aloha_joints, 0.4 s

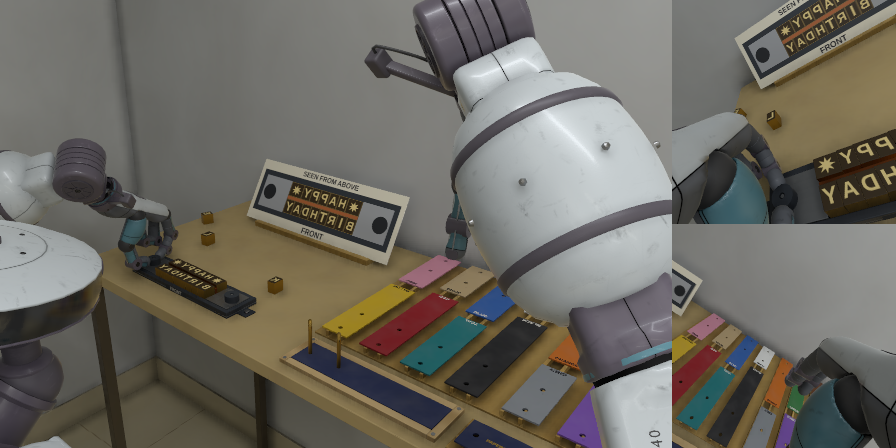R joints 163 62 -61 109 -88 110 -133, 650 -320 287, 0 0 -100, 100 0 0, 119, tips 21 -14 152, 30 130 154, 6 130 155. L joints 144 83 -73 131 73 -89 60, 661 383 12, 2 0 -100, -97 -23 -2, 7, tips 24 -37 133, 27 -76 135, 9 -54 81. Torso joints 77. Base. Camera 24 -617 562, 71 59 -38, 64 -77 1
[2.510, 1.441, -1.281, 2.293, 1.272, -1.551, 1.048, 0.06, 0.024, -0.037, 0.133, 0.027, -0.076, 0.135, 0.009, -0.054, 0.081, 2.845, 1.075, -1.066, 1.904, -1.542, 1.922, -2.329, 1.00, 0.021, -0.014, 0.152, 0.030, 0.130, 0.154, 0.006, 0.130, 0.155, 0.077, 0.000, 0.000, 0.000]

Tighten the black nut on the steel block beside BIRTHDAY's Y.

[2.476, 1.492, -1.260, 2.249, 1.398, -1.372, 0.714, 0.00, 0.026, -0.053, 0.126, 0.030, -0.060, 0.127, 0.009, -0.056, 0.078, 2.845, 1.075, -1.066, 1.904, -1.543, 1.923, -2.330, 1.00, 0.021, -0.014, 0.152, 0.030, 0.130, 0.154, 0.006, 0.130, 0.155, 0.077, 0.000, 0.000, 0.000]
